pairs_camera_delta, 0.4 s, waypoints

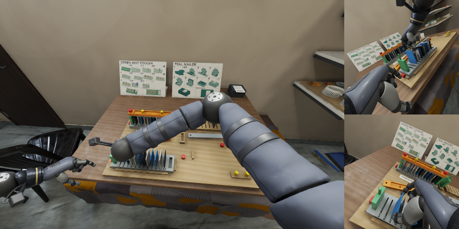R -212 174 590, -29 70 65, 8 -66 75, 34, tips 15 12 124, 15 78 125, 6 44 63, -10 42 56, -22 42 51. L -379 258 546, 42 61 67, -52 77 -38, 47, tips 15 -4 124, 15 -88 126, 6 -43 74, -10 -40 66, -22 -39 59. Base. Head -10 41. Camera 1436, 0 -75 -66

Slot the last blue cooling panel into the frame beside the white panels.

R: position x=+0 y=+8 z=+7 rotation rx=+0.0 ry=+0.1 rz=-0.2 grip=-15 thumb thumb_x=+1 thumb_y=+13 thumb_z=-2 index index_x=+1 index_y=-12 index_z=-2 middle middle_x=+0 middle_y=+0 middle_z=+0 ring ring_x=+0 ring_y=+0 ring_z=+0 little little_x=+1 little_y=-1 little_z=+1 | L: position x=+0 y=+0 z=+0 rotation rx=-0.2 ry=-0.1 rz=-0.1 grip=+1 thumb thumb_x=+0 thumb_y=+0 thumb_z=+0 index index_x=+0 index_y=-1 index_z=+0 middle middle_x=+0 middle_y=+0 middle_z=-1 ring ring_x=+0 ring_y=+0 ring_z=+0 little little_x=+0 little_y=+0 little_z=+0 | base forward=+0 left=+0 turn_left=+0.0
